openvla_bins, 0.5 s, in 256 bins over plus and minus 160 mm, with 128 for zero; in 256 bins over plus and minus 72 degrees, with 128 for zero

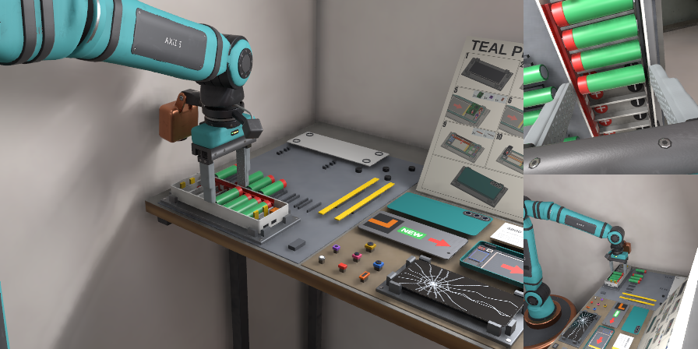R -61 21 1128, 2 91 41, -65 32 -68, 73. Camera 1337, -2 -91 -41

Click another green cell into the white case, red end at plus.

127 123 126 128 128 128 162
